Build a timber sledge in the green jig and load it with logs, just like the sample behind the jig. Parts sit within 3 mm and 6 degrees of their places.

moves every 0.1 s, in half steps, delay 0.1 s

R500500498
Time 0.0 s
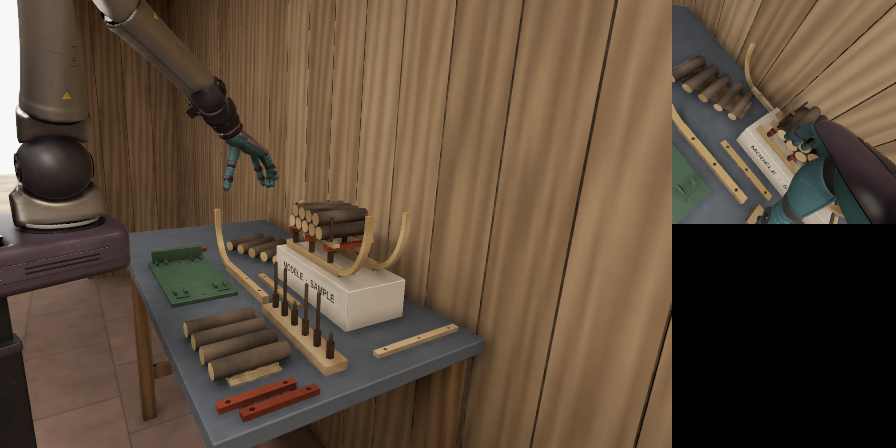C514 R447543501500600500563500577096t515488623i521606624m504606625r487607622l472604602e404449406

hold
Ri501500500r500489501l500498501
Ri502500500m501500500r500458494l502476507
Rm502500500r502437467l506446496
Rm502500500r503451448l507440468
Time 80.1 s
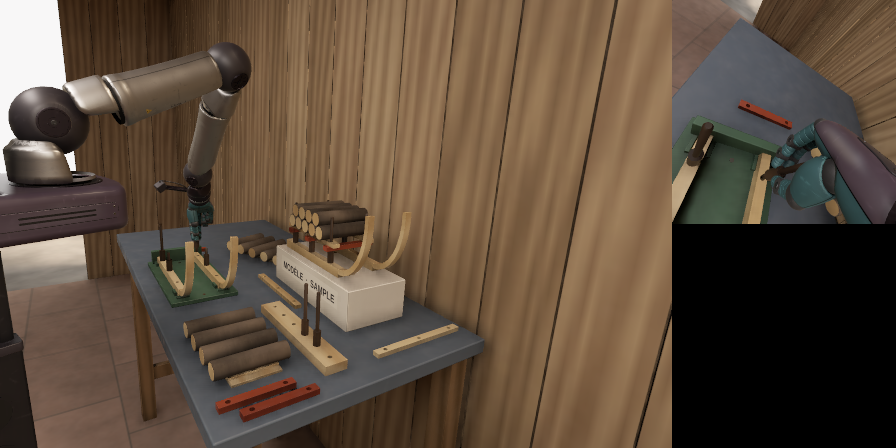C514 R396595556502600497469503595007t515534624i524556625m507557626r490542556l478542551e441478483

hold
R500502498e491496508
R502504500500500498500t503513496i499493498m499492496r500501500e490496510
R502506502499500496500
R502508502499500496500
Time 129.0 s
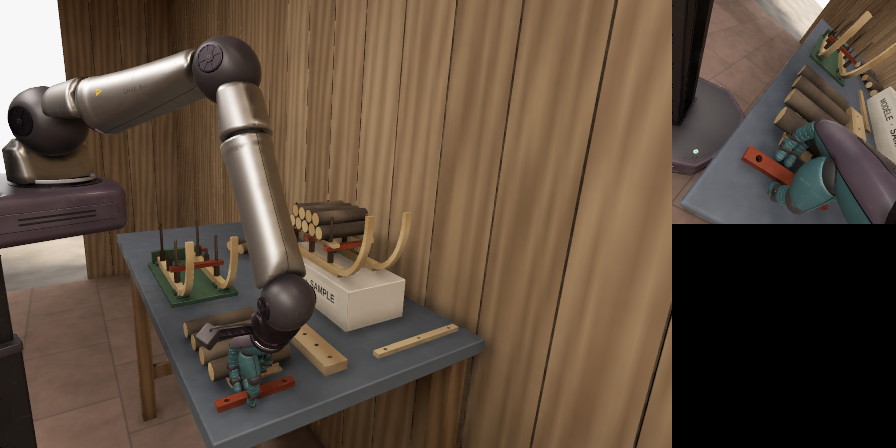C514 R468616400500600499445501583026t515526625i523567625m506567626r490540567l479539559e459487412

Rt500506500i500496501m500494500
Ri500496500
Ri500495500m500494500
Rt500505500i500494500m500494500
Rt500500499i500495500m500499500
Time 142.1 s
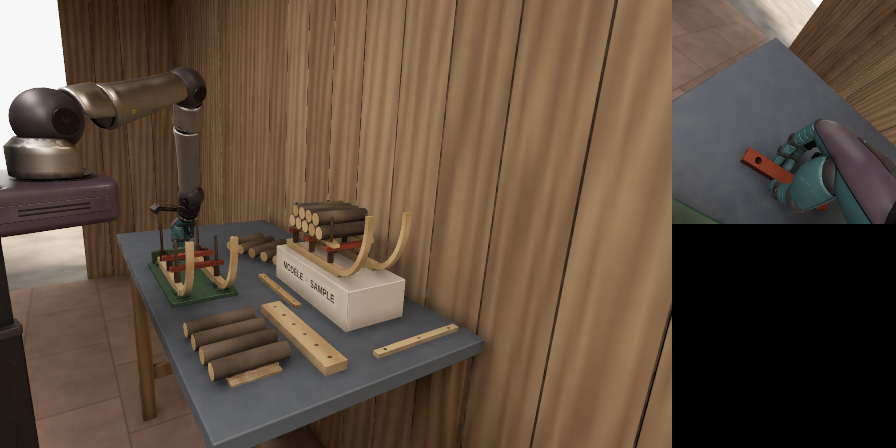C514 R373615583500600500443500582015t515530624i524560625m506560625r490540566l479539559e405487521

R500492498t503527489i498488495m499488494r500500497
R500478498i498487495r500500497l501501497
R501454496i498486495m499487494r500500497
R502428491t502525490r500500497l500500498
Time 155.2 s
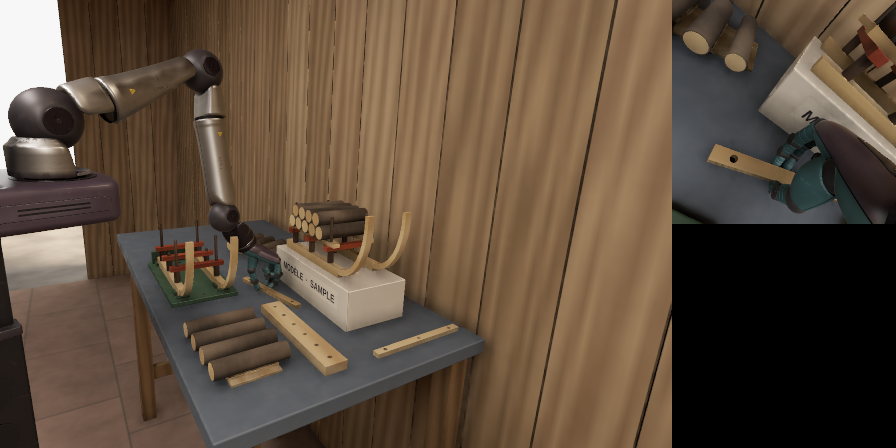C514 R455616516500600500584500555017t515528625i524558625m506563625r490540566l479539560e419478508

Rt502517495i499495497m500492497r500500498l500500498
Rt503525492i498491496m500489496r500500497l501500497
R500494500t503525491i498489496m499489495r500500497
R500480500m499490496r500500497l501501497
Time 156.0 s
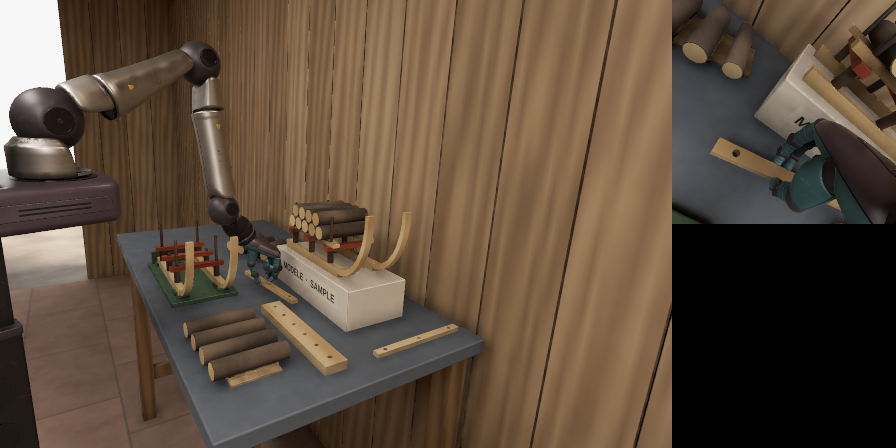C514 R455607516500600500584500555013t515532624i523558625m506561625r490540560l479540555e416468506

R438406529r500501497l500501498
R420414541
R409424547
R402432550t501522492r499501499l500501499
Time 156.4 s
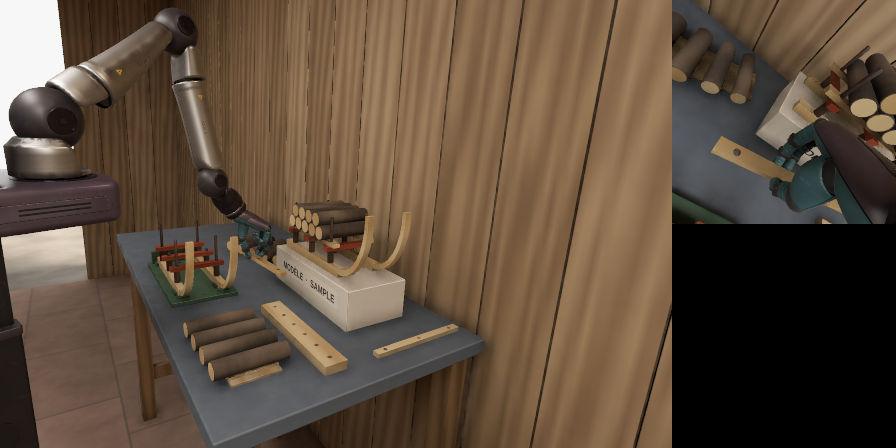C514 R444591522500600500584500555013t515532624i523558625m506560625r490541557l479541552e399453505

R398438551
R397440554
R395442554r500502499l500500499
R397444554
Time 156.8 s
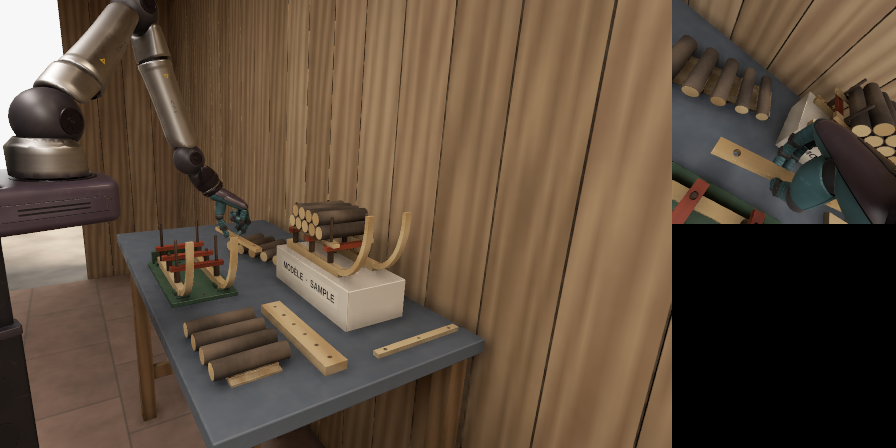C514 R426580532500600500584500555013t515532624i523558625m506560625r490542556l478542552e374445504

R404452548
R415466542
R433486534
R457508521
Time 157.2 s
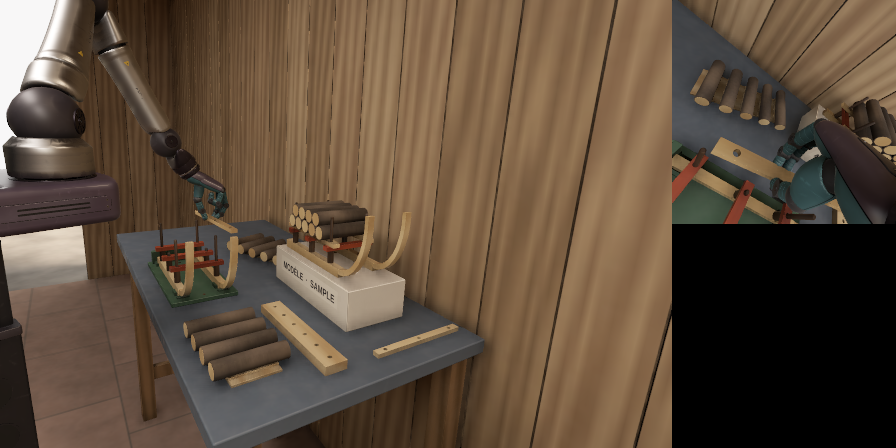C514 R409572541500600500584500555013t515532624i523558625m506561625r490543556l478542551e349444501

R478518511
R492514502
hold
hold
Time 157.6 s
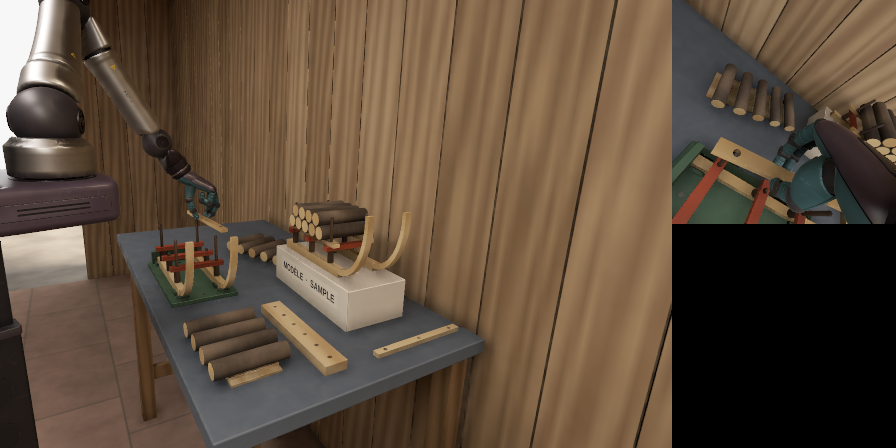C514 R405575543500600500584500555013t515532624i523558625m506561625r490543556l478542551e346447503

hold
R502504498500508498500
R502508500502514498500
R500510502501518496500
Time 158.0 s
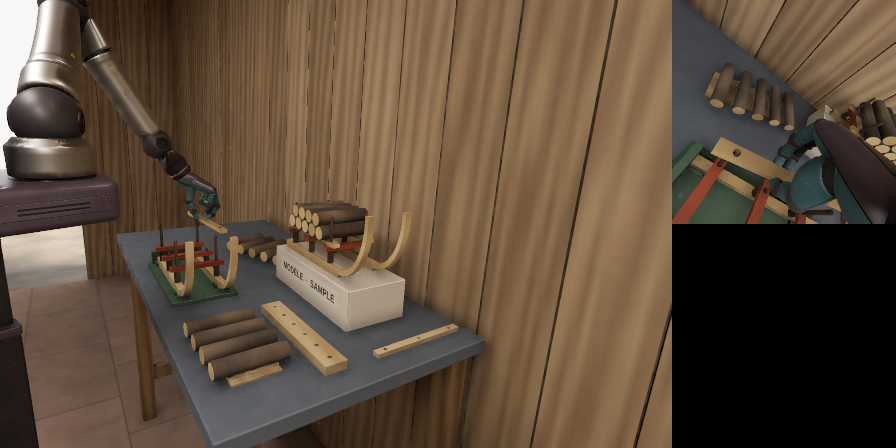C514 R405576543500600500586500551013t515532624i523558625m506561625r490543556l478542551e342449504

R500510502502518498500
R500512502500514498500
R502514500
R502516498
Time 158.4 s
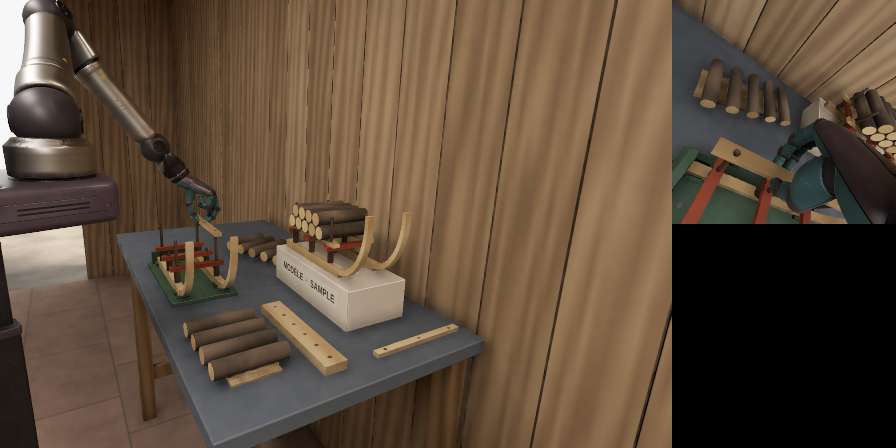C514 R405578544502600500590499544013t515532624i523558625m506561625r490543556l478542551e333456506

R501516496t500522492i499488496m500489495
R501512496
hold
hold
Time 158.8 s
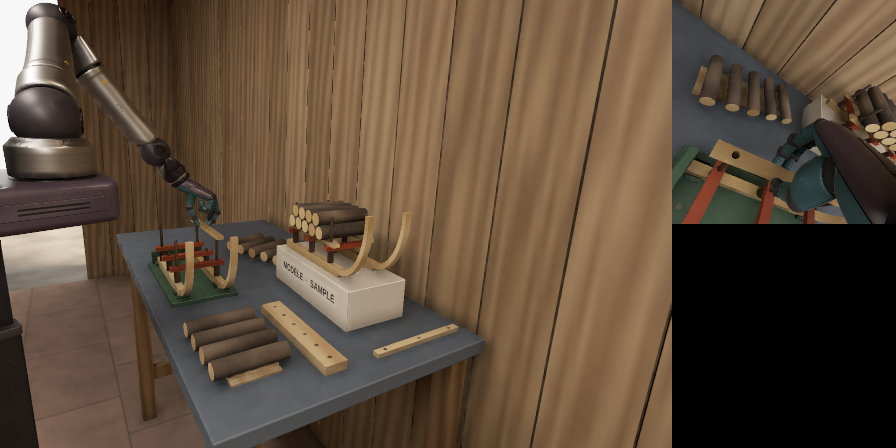C514 R405580544502600500590499543013t514532624i524558625m507561625r490543556l478542551e334458507

hold
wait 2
R500486498
R500476498
R500468498502498500500
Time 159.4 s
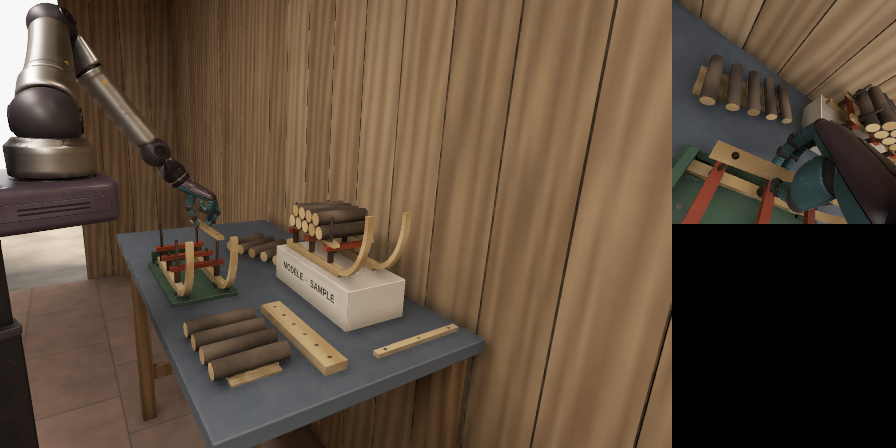C514 R406579544502600500590498543013t514532624i524558625m507561625r490543556l478542551e333457506

R502468498
R502478498t502522492
hold
hold
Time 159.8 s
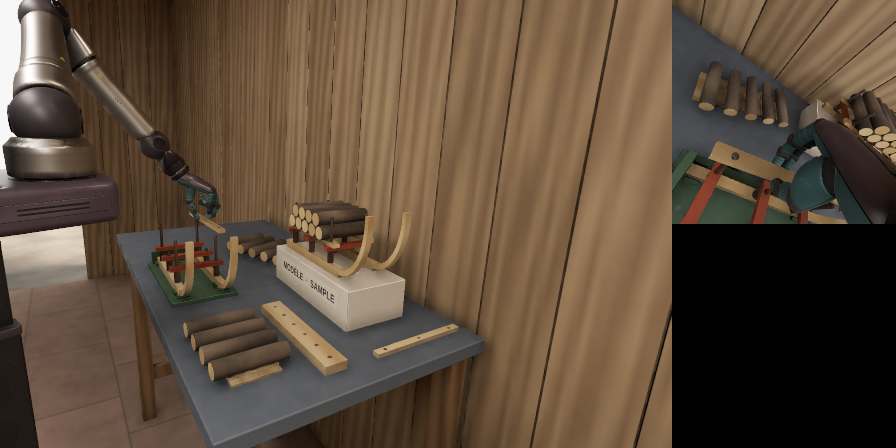C514 R406575544502600501590498544013t514531624i524558625m507561625r490543556l478542551e332455504

hold
hold
R501508496500508500500
R501516496500512500500
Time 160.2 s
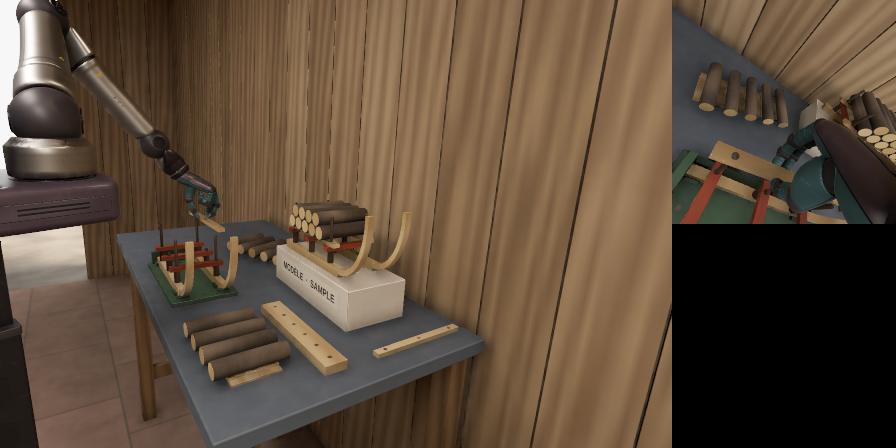C514 R406575544502600500590498543013t514531624i524558625m507561625r490543556l478542551e331455504

R499520496502512500500
R499520496
R501518496
R502516498500500500500t503522492m498488494
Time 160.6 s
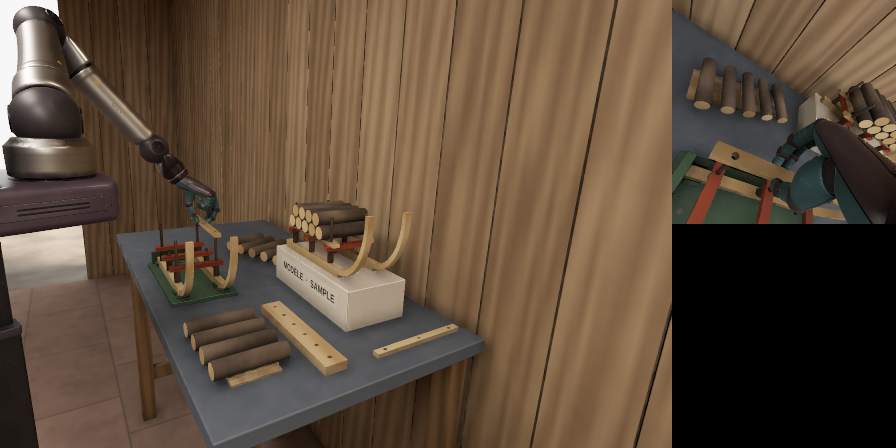C514 R405579544502600501592498538013t514531624i524558625m507561625r490543556l478542551e329460506

R502512498
hold
hold
hold
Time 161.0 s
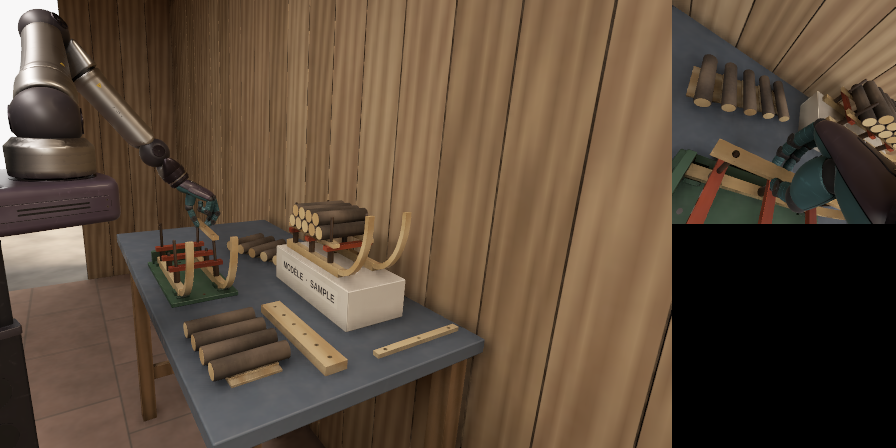C514 R405581544502600501592498539013t515531624i524558625m505560625r490543556l478542551e330461507

R501486496
R499474496
R499466496
R499468496
R501478496i498488495m500490495
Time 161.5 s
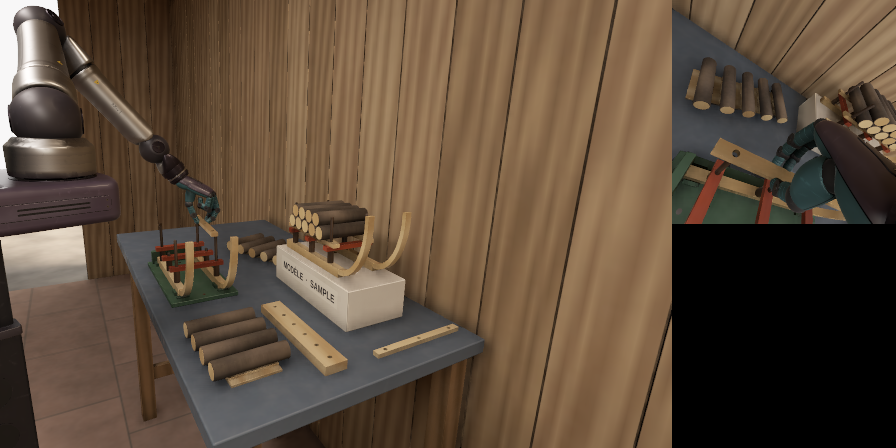C514 R405576544502600501592498539013t515531624i524558625m505560625r490543556l478542551e327459504

hold
hold
hold
hold
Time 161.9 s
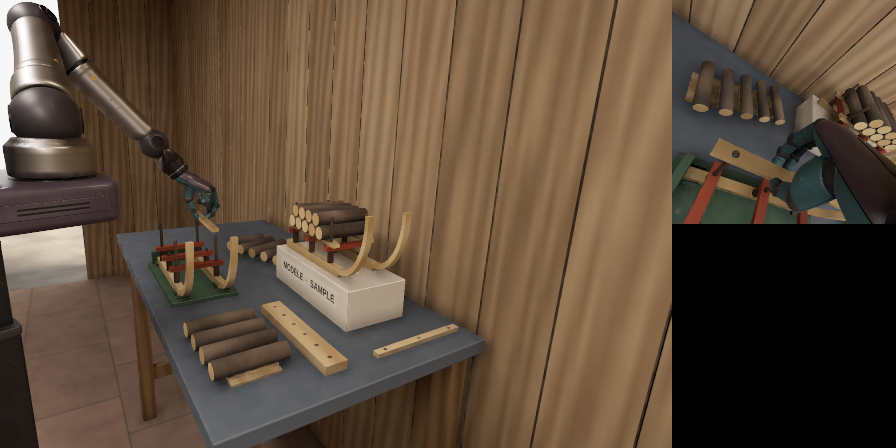C514 R405575543502600501592498539013t515531624i524557625m506560625r490543556l478542551e327458503

hold
hold
R502500498
hold
hold
R502498498
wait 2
R501508496502494502500
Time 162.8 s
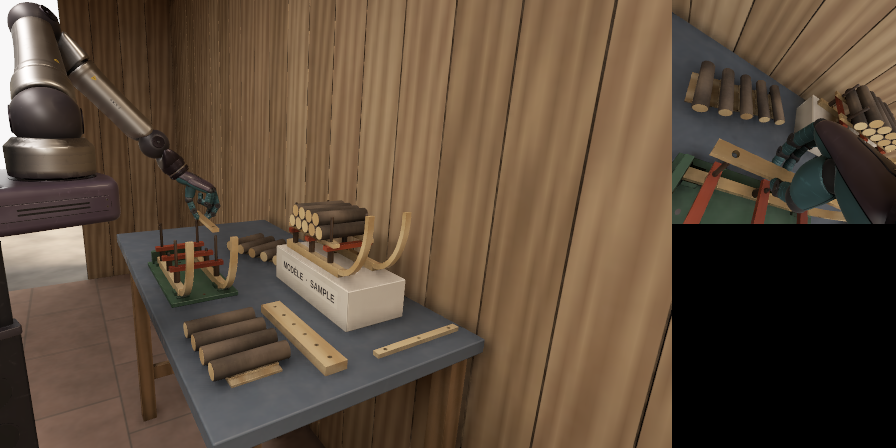C514 R406575544502600501592498539013t515531624i524557625m506560625r490543556l478542551e327459504

R500516498502490502500
R500520498
R500518500
R498518498502498500500
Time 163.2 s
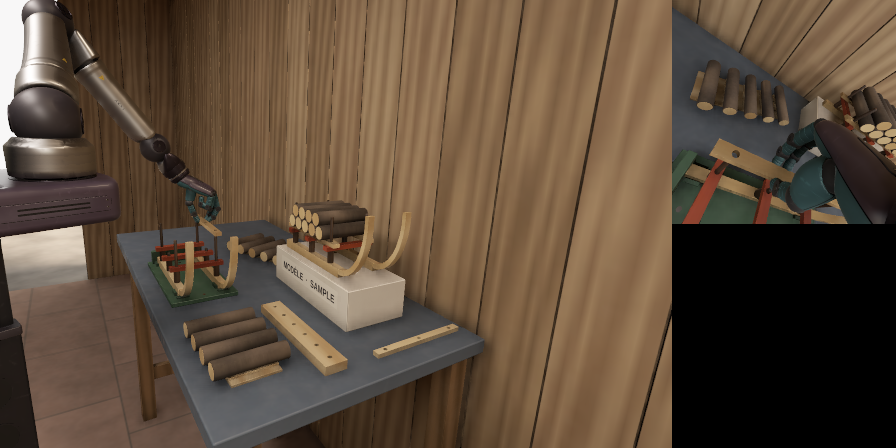C514 R406578544501600502591498542013t515531624i524557625m506560625r490543556l478542551e334456506

R499516496
R501512496
hold
hold
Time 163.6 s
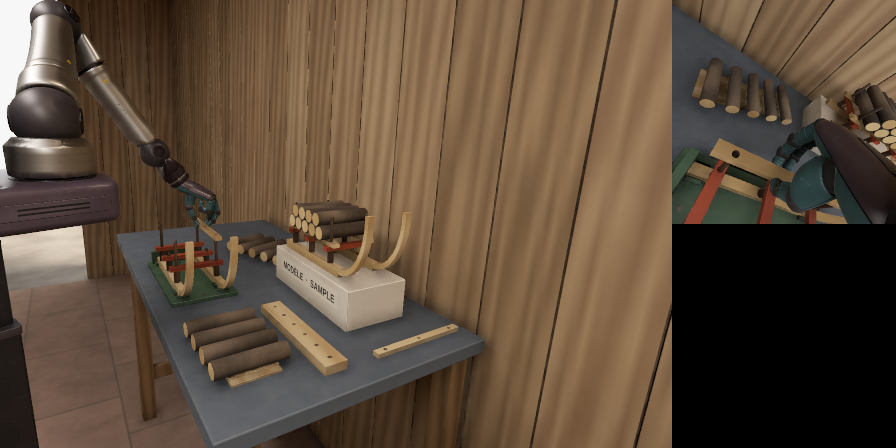C514 R406580544502600502590497543013t515531624i524557625m506560625r490543556l478542551e337456507

Rt501522493
hold
R502500498
R502512498
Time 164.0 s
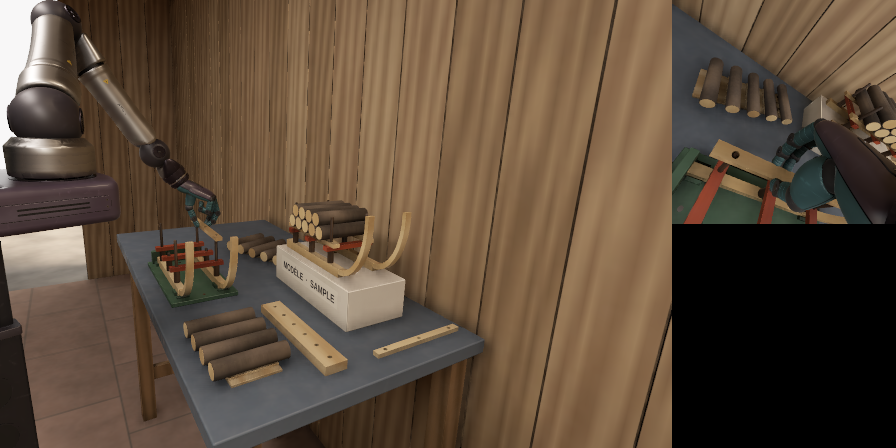C514 R406580544502600502590498543013t515531624i524557625m506560624r490543556l478542551e337456507

R502528498
R499548496
R499560496498500502500
R499558496
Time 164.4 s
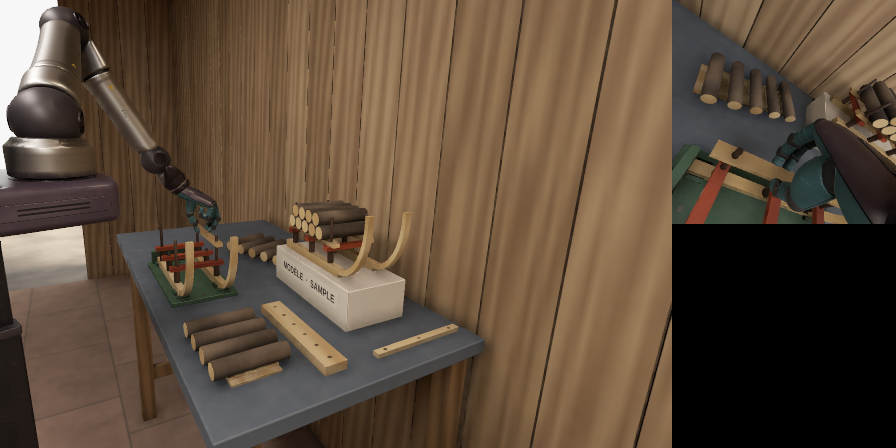C514 R405588544501600502590498543013t514531625i524557625m506560624r490543556l478542551e341460512

R502548498
R502536498
R501526496
R500514498
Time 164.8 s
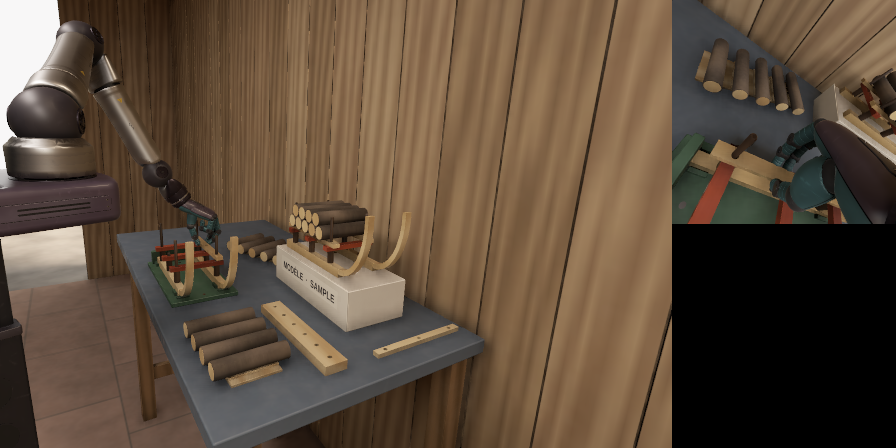C514 R406596544501600501590499543013t515531625i524557625m506560624r490543556l478542551e345465517

hold
hold
hold
Rt501512497i499494498m500495498
Rt501500500i500499500m500499500
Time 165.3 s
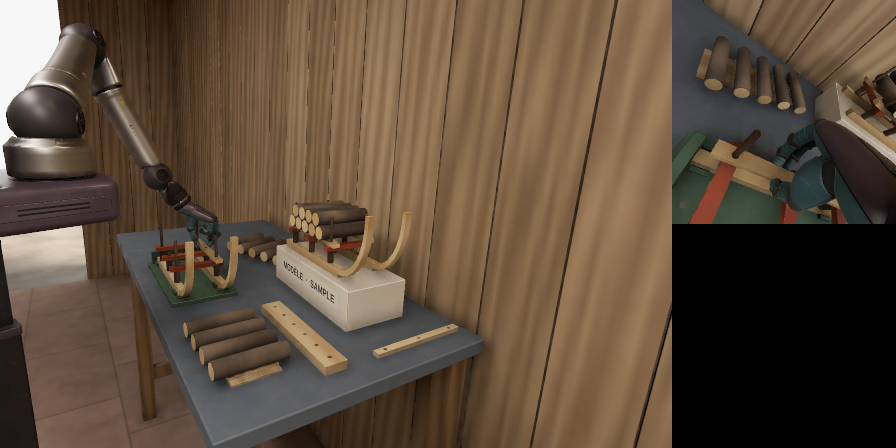C514 R406596544501600501590499543013t515530625i524557625m506560624r490543556l478542551e345466517

R499496496t500498500i500502500m500502500
R499492496t500496500i500504500m500504500
R501484496t500492500i501512500m500510500r500499502l500499501
R501472496t500494499i500511500r500496504l501497503
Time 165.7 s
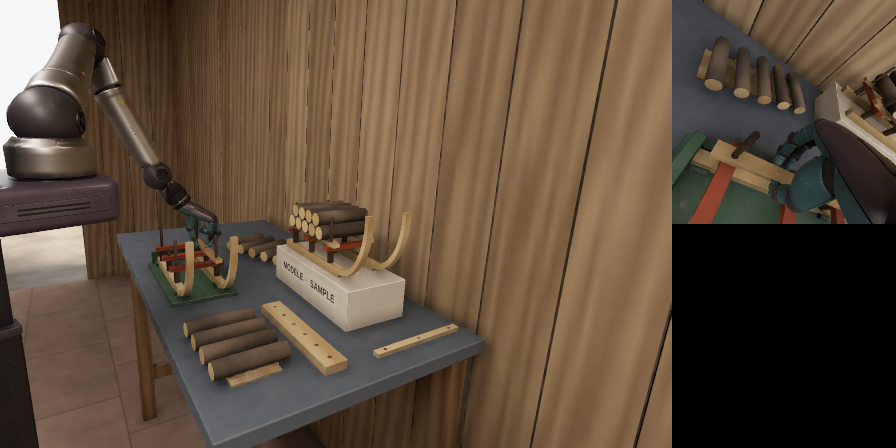C514 R406595544501600501590499543024t515525625i524563625m506565625r490543556l478541551e345465517

R507450493500492500500t500497499m500505500r500499505l501498505
R515432485500484500500t500500499i499502500r500499503
R536422464500474500500t500501500r500501504
R554424444500466500500l500500502
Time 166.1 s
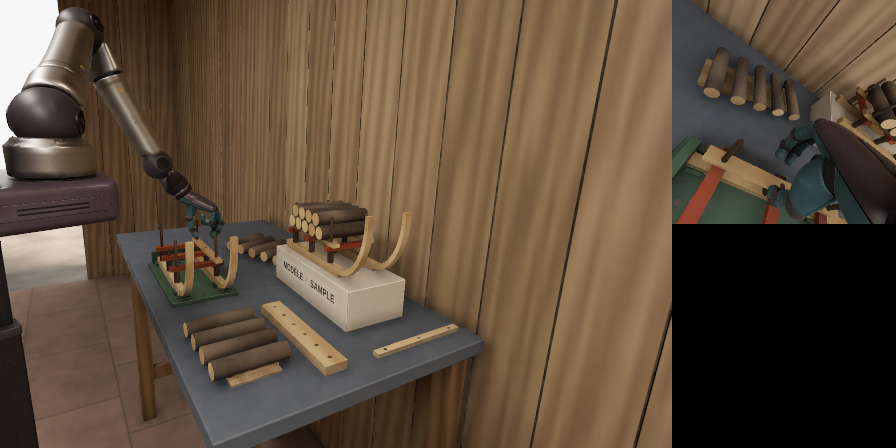C514 R408585541501600501586499550033t515523624i524570625m506570625r490541561l478539556e352453511

R571434428500462500500r500500503
R580444421500460500500l500500502
R581454416500460502500r500500502
R579460417500462502500r500500502l501500502
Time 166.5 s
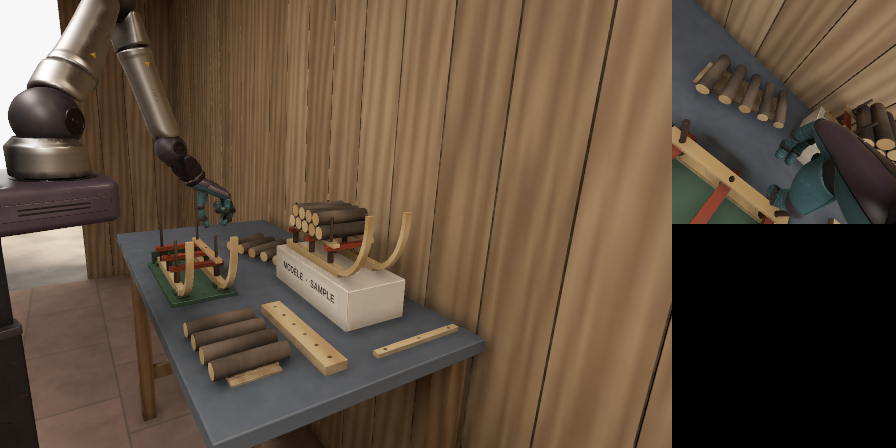C514 R422574528501600501572499569032t515523624i524570625m506570625r490541565l478539558e381439496

R579466419502464502500r500499501
R578468421502464500500r500499501
R576470421500464500500
R574470424500466500500e569486386
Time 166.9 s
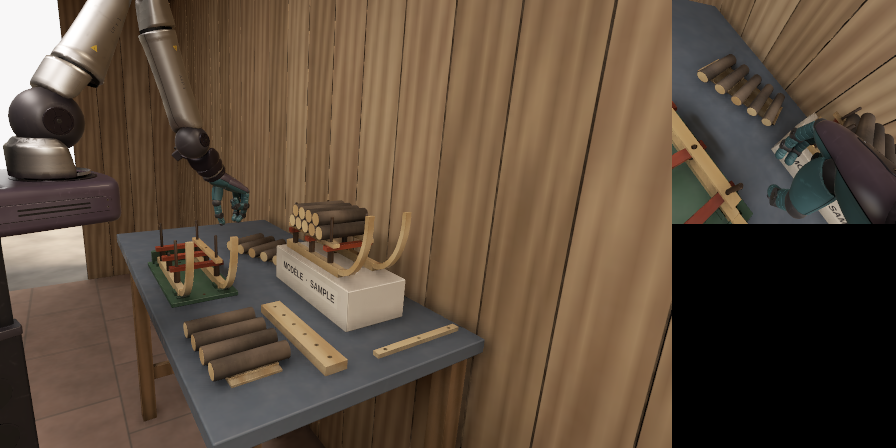C514 R435569514500600502555499584032t515523624i524570625m506570625r490540566l479539559e401433475

R574472424500468500500e552492396
R574472424500468500500e537496421
R574472424500466500500e523502454
R576470421498464500500
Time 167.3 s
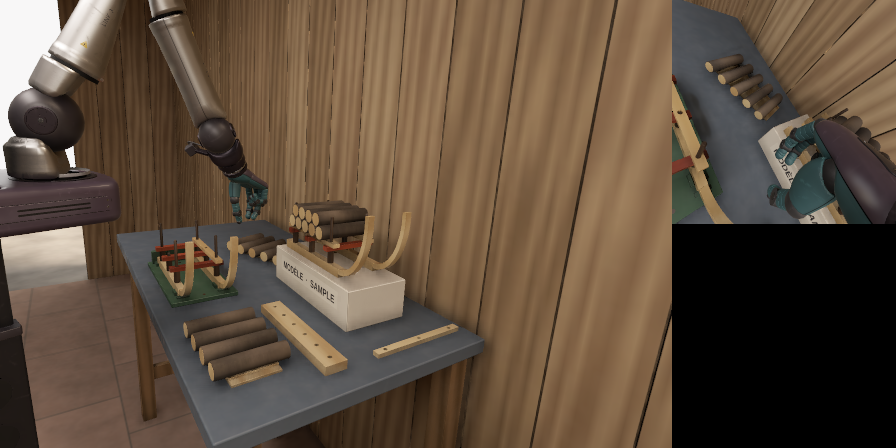C514 R449563502500600502537498593032t515523624i524570625m506570625r490540566l479539559e408432460

R579470415498462500500
R584468410498460500500
R585468407498458500500
R585468407498458500500
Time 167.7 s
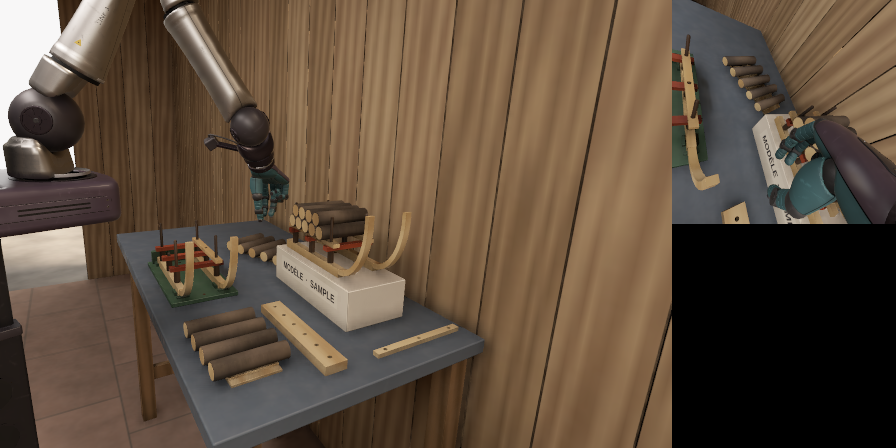C514 R464558487500600502514498599032t515523624i524570625m506570625r490540566l479539559e413435457

R586466409498460500500
R586466409498460500500
R586466409498460500500
R586466409500460500500
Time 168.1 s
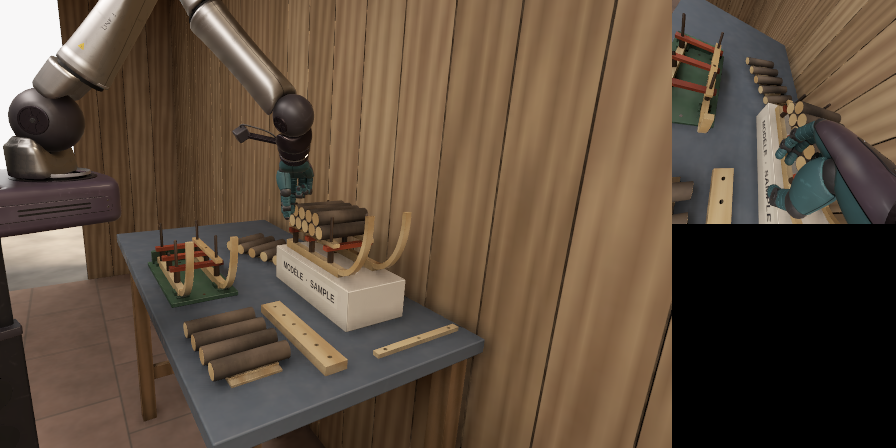C514 R480552470500600501488499599032t515523624i524570625m506570625r490540566l479539559e423441454

R586466411500460500500e566556462
R586466411500460500500e567562458
R587466413500460500500e567572458
R579476419500464500500e563578461
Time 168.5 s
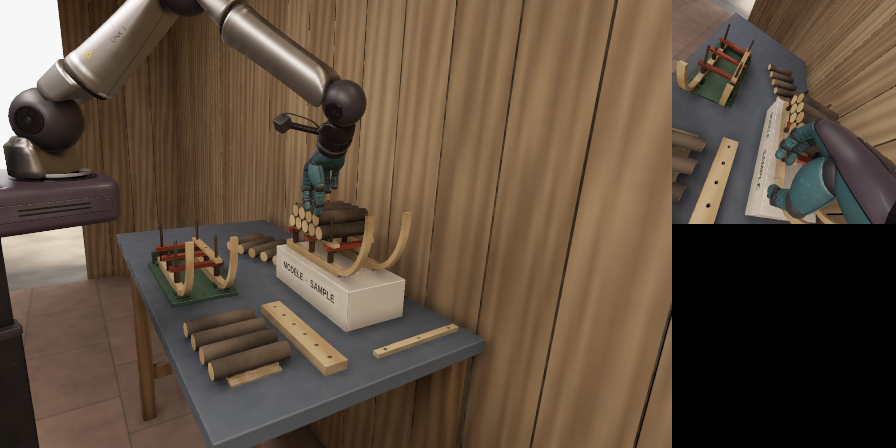C514 R496546454499600501464499593032t515523624i524570625m506570625r490540566l479539559e434452447

R569488429500468500500e560582461
R550504447500474498500
R532518465500480498500
R515522483500486498500
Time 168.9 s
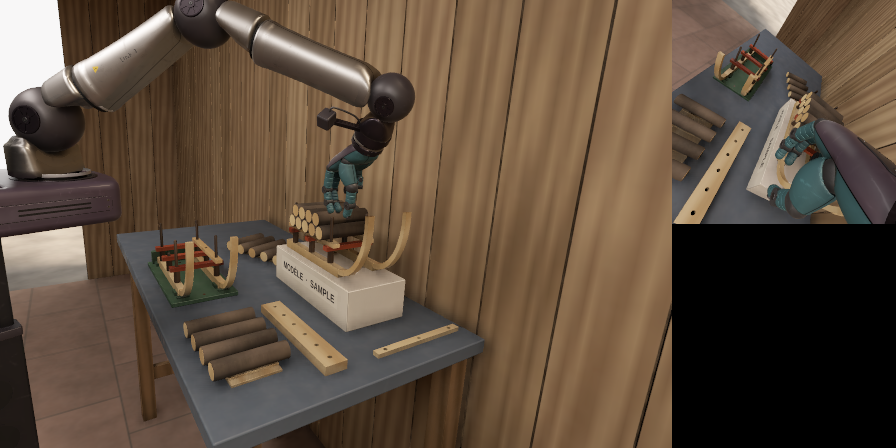C514 R506546444499600501448499586032t515523624i524570625m506570625r490540566l479539559e443465441

hold
hold
hold
hold
hold
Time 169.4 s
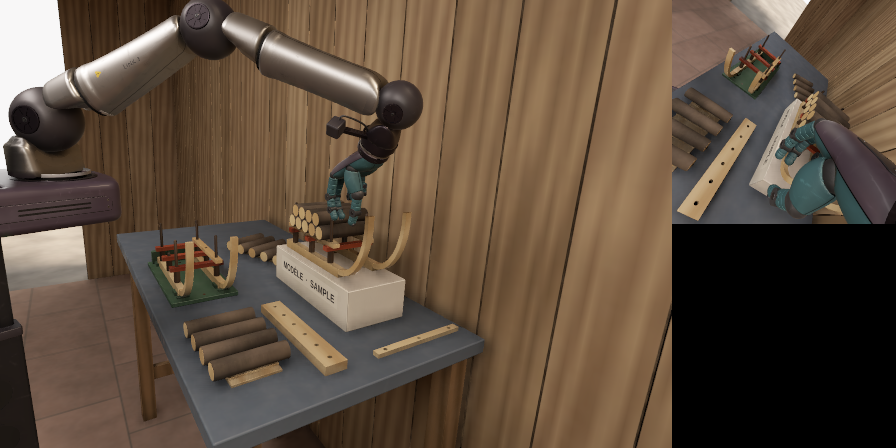C514 R507548443500600500446500584032t515523624i524570625m506570625r490540566l479539559e445467441

hold
R495498503
hold
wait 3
B502497500
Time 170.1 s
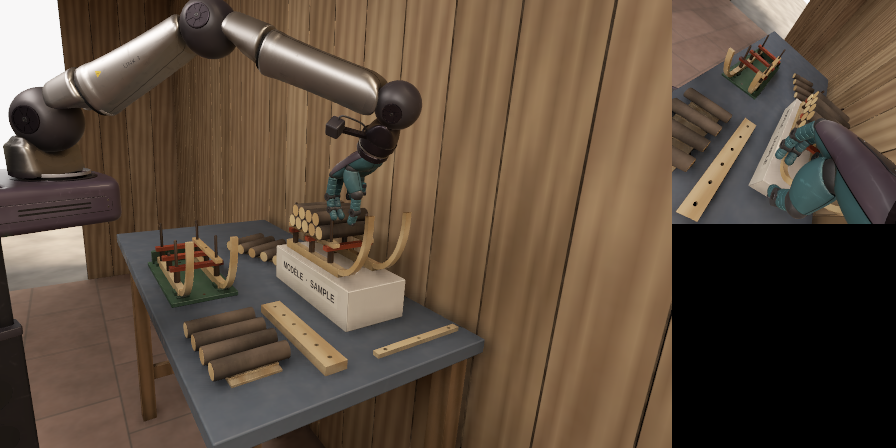C514 R507548443500600500446500584032t515523624i524570625m506570625r490540566l479539559e445467441

B510490500
B521479500
B530469500
B536463500
